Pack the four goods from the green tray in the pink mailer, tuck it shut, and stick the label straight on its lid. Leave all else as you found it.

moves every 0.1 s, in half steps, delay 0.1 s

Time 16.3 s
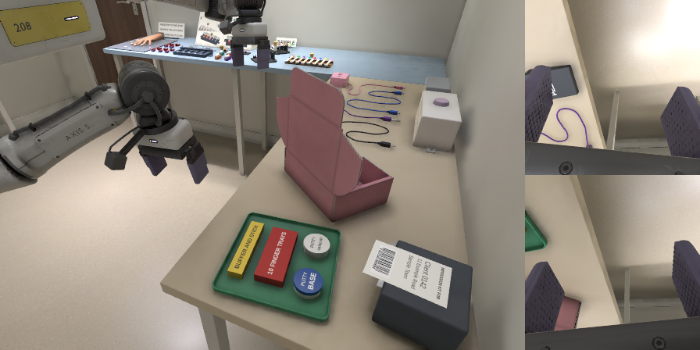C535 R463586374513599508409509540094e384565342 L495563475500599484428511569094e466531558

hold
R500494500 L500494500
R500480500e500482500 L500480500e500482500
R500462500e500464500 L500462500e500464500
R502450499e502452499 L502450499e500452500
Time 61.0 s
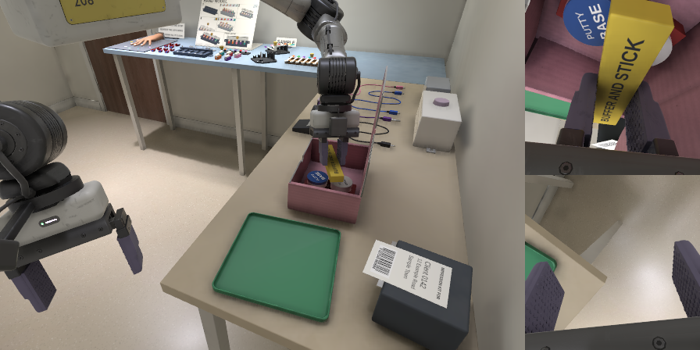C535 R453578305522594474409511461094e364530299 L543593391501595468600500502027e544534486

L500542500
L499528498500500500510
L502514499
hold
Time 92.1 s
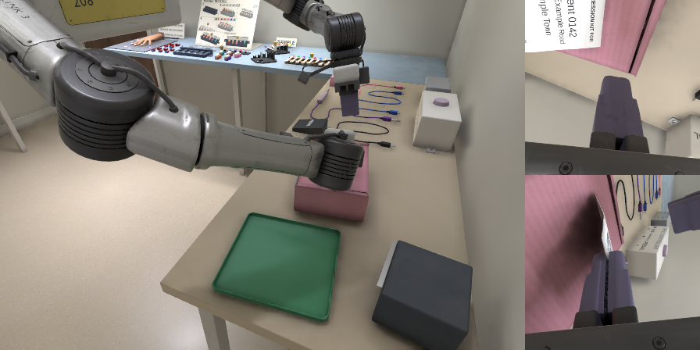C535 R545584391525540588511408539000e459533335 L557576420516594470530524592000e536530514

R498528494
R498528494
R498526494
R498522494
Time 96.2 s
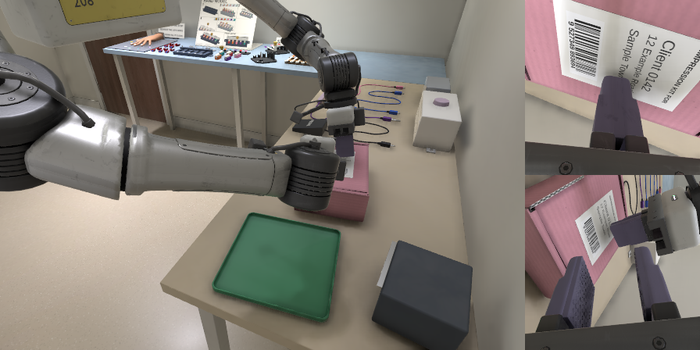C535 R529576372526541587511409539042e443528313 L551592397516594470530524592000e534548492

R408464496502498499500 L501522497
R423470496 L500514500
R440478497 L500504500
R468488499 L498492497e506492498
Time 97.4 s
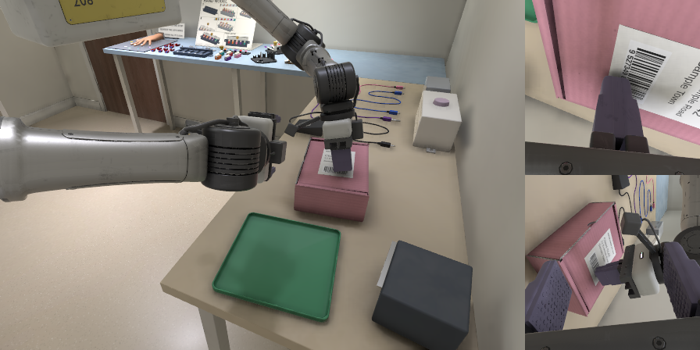C535 R507567370526540588511408539080e424522299 L548594387516594470530524592000e533551482

hold
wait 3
R497500499
hold
R499502498
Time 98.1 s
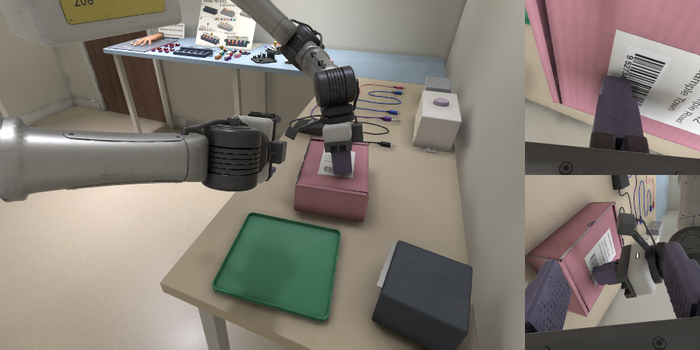C535 R507567370526540588511408539080e424522299 L548595387516594470530524592000e532552482

hold
hold
L500486500
L498464501499500498540
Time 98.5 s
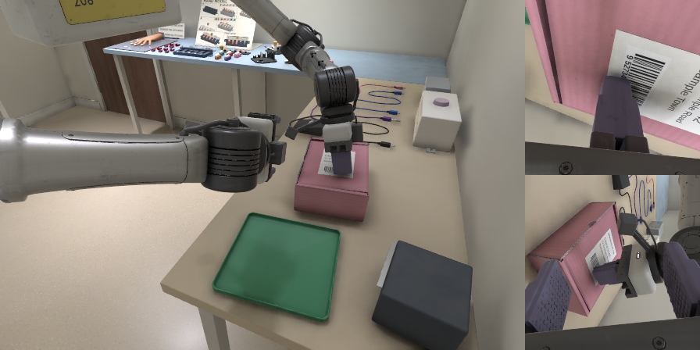C535 R507567370526540588511408539080e424522299 L548595387516594470530524592000e532552482

L496442508499500498540
L489436519500500500540
L476444540500500500540
L463456556500500500540
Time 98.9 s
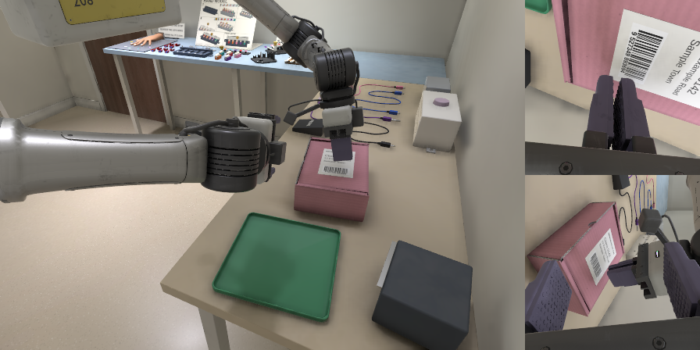C535 R507567370526540588511408539080e424522299 L547585388517594470530524592009e535549484

R498500501 L456464568500500500540e502476564
L456466571500500500540
L457468572501500502540
L457470569501500502535
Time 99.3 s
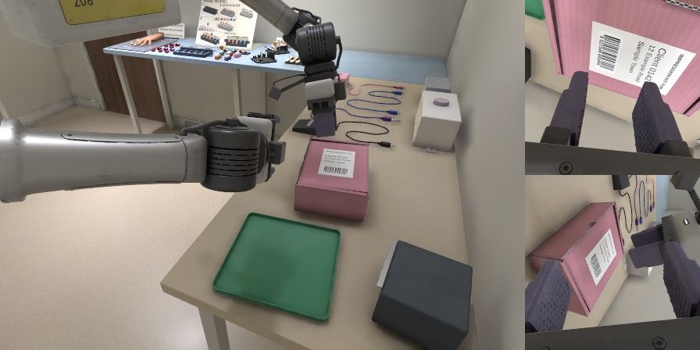C535 R507567370526540588511408539080e424522299 L539577401517594470530525592045e535544496

L464476558
L473482542
L486490522
hold
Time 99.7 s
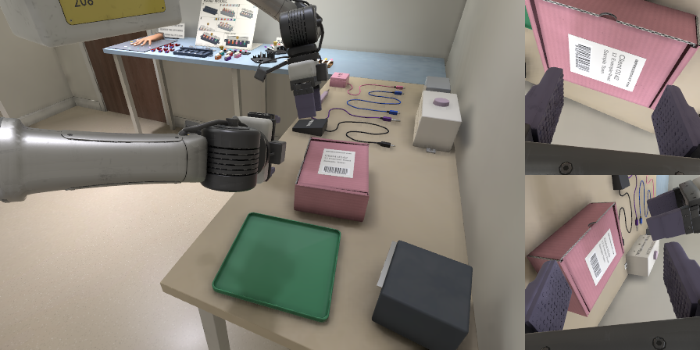C535 R507567370526540588511408539080e424522299 L531572413517594470530524592080e534539508

hold
hold
hold
hold
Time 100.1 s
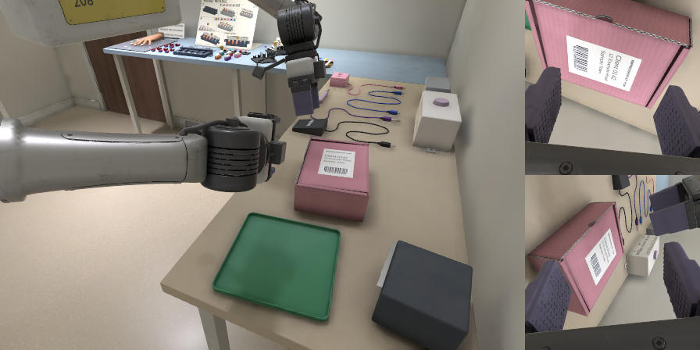C535 R507567370526540588511408539080e424522299 L531571414516594470530524592080e534538508

hold
hold
hold
hold
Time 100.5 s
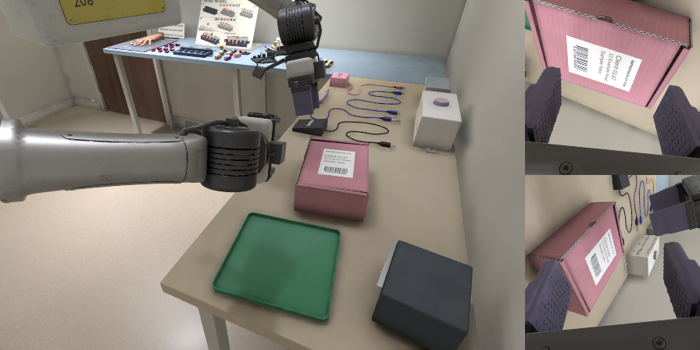C535 R507567370526540588511408539080e424522299 L531571414516594470530524592080e534538508

done
